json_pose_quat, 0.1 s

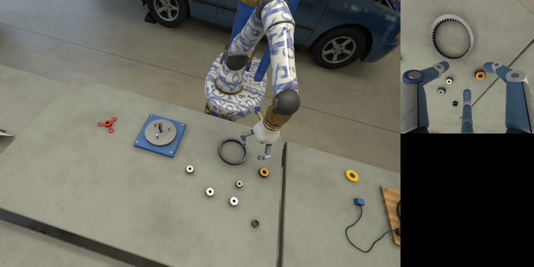R 479 177 125, -1 0 -100, -1 100 0, 72, tips 0 -47 147, 37 21 147, -37 21 147. Base. Camera 937 18 774, -56 -8 -82, -29 95 11
{"arm": {"position": [0.479, 0.177, 0.125], "rotation": [0.003, 0.004, -1.000, 0.002], "gripper": 0.072, "thumb": [0.000, -0.047, 0.147], "index": [0.037, 0.021, 0.147], "middle": [-0.037, 0.021, 0.147]}, "base": [0.000, 0.000, 0.000]}

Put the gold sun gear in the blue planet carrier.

{"arm": {"position": [0.494, 0.214, 0.091], "rotation": [-0.001, 0.004, -1.000, -0.001], "gripper": 0.058, "thumb": [0.000, -0.043, 0.147], "index": [0.037, 0.022, 0.147], "middle": [-0.037, 0.022, 0.147]}}
